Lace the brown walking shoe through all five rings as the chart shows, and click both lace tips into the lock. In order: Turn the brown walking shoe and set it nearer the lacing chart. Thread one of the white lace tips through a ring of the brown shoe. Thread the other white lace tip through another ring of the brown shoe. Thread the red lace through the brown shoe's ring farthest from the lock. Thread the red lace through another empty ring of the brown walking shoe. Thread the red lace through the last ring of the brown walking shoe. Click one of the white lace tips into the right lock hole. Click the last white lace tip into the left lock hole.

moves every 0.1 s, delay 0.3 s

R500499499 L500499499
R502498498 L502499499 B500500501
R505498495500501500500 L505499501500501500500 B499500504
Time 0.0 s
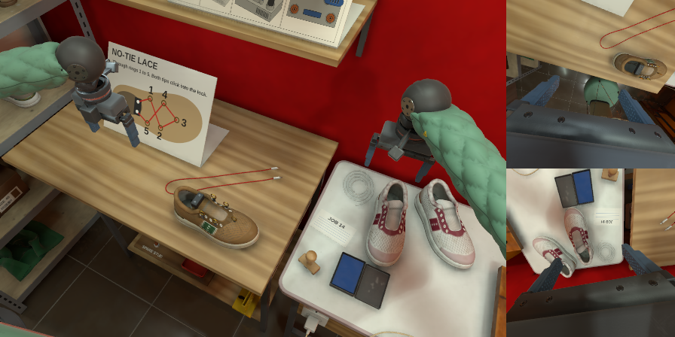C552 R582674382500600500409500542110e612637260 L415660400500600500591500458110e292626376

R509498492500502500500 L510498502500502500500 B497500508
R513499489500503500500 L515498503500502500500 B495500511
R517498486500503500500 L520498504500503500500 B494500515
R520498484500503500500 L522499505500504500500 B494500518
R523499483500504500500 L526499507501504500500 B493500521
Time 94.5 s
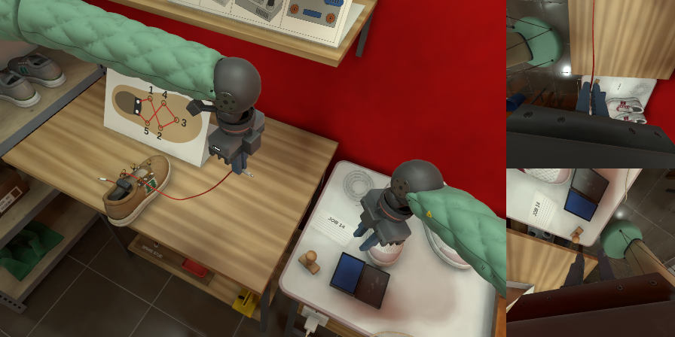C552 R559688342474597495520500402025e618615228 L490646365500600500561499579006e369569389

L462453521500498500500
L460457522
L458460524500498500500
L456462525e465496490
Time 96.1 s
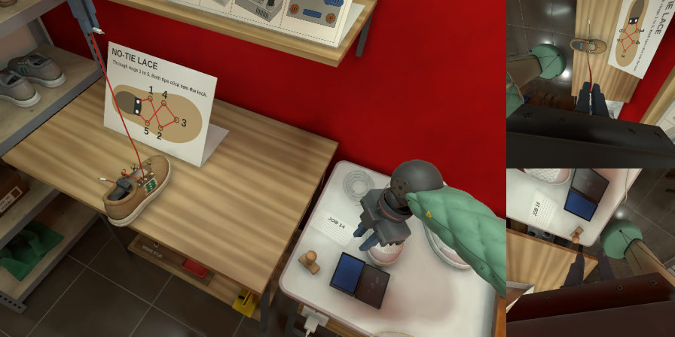C552 R559688342474597495520500402025e618615227 L419594410501600500553500585006e303563369

L448508532e482516495
L448511533499499501500e484517496
L449515532499499501500e486517497
L449519531498498502500e488517498
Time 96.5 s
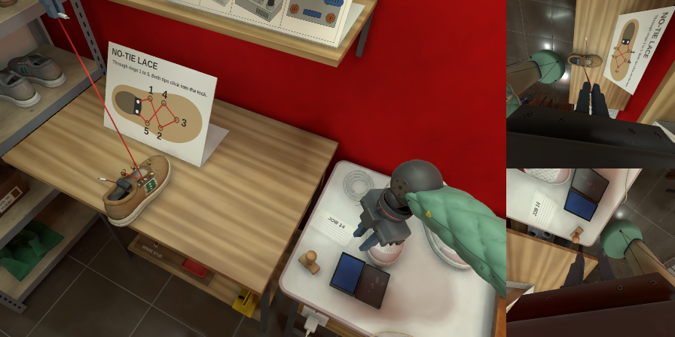C552 R559688342474597495520500402025e618615227 L398595424500600499552500586006e291569365

L450522529498499502500e490517499
L451526529498499502500e491518500
L454529528498499501500e493518501
L454531527498499501500e494516501
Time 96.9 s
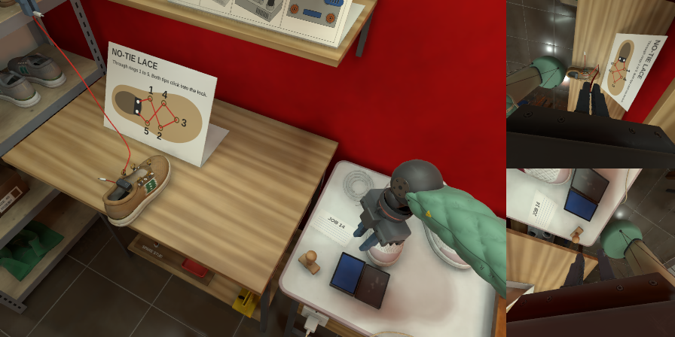C552 R559688342474597495520500402025e618615227 L377602438499600497550504587006e283576361

L456534525498499502500
L457538524498499502500
L460541521498499502500
L462543519498499502500e500515505
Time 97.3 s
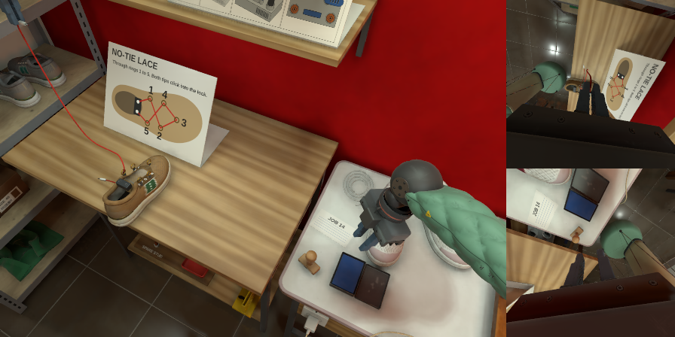C552 R559688342474597495520500402025e618616227 L358615450497600493549507587006e278583360

L465545516497499502500
L467548515497499502500
L469550513497499503500
L470551512497499503500e505516508
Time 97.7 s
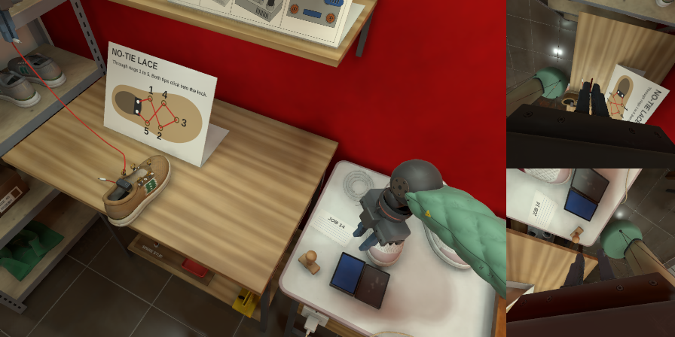C552 R558688342474597495520500402025e618616227 L342632459494599489547512587006e274590359

L474544510498499502500
L478536508498499501500
L484526506499499501500
L489517503
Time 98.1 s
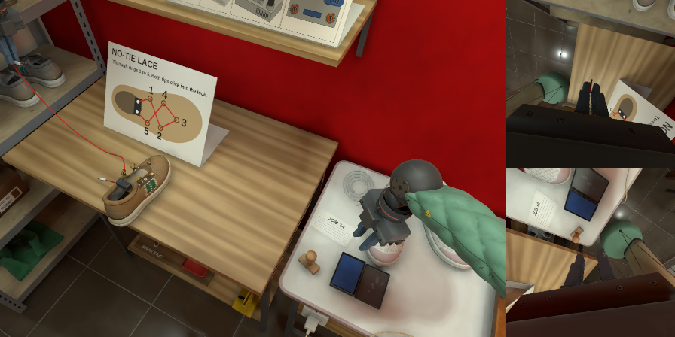C552 R558688342474597495520500402025e618616227 L329653464491598484546518587006e274598361

L495508501500500501500
hold
hold
hold
